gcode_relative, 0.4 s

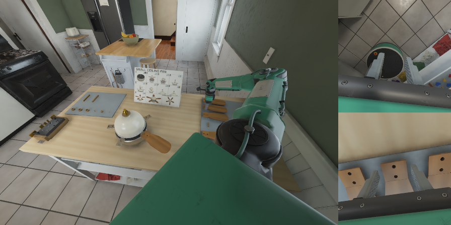R 369 -802 37, 0 0 -100, 50 -87 0, 65. L 246 554 299, 0 1 -100, 94 -35 0, 42. Base. Head -47 45. Camera 107 -61 675, 48 -52 -71, -73 -68 0

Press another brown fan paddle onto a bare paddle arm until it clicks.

T1 G91 G1 X-0.9 Y0.1 Z-10.4
